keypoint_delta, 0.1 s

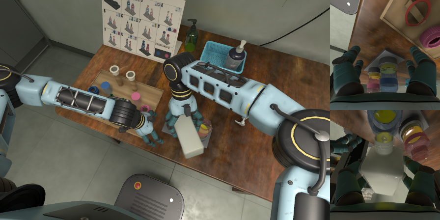R 70 537 178, 13 88 -46, 96 0 28, 62, tips 19 -37 131, 19 41 131, -19 38 131, -19 -40 131. L -41 645 206, 36 93 9, -23 0 97, 104, tips 18 60 131, 19 -60 131, -19 -61 131, -19 60 131. Base. Camera 711, 1 91 41, 100 -1 0

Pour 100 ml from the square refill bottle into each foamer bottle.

R500500500514499504486499496t500522497i500460489m500462489r500539489 L500500500499500504501500495t500500500i500500500m500500500r500500500 B500500500
